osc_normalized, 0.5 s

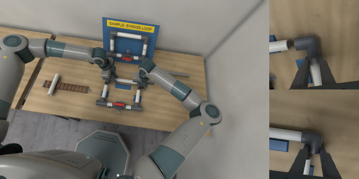R 580 -230 17, 0 0 -100, 8 -100 0, 32. L 597 -41 20, 2 -26 -97, 100 8 0, 24. Base. Camera 232 -206 819, 37 2 -93, 21 -98 6

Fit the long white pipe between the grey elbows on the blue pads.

[-0.003, 0.079, 0.000, 0.000, 0.000, 0.000, 0.65, 0.001, 0.002, -0.001, 0.001, -0.006, 0.001, 1.00, 0.000, 0.000, 0.000]
